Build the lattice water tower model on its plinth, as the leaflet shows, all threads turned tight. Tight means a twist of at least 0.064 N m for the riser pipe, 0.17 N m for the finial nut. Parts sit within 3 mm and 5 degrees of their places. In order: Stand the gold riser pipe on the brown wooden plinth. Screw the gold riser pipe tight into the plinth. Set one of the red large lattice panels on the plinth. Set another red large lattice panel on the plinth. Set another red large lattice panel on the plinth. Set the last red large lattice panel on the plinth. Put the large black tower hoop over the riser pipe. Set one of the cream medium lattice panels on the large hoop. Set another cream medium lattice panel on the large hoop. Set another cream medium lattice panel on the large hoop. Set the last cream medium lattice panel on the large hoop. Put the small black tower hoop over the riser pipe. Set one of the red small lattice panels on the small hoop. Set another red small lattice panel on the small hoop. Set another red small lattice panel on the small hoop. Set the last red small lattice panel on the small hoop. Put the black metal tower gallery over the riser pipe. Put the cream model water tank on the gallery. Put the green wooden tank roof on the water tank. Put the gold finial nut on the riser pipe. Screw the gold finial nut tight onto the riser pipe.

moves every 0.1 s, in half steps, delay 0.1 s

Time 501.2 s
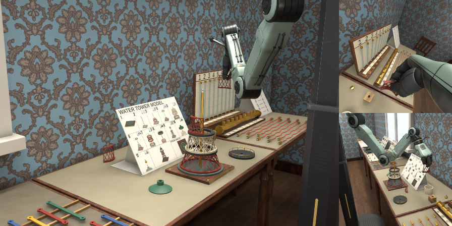C512 R577554724478597506562509578000t520547648i531561650m509563649r486552567e589554629

B442500501
B445500500
B449500500
B454500500
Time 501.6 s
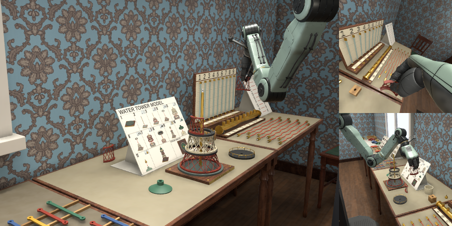C512 R601554707478597507562509578000t520547648i531561650m509563649r486552567e610554614

B460500501
B468500501
B476500500
B485500500
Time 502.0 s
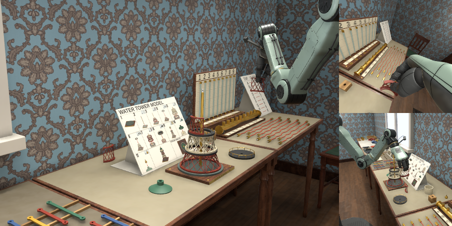C512 R616553696478597507562509578000t520547648i531561650m509563649r486552567e624554603

hold
hold
hold
hold
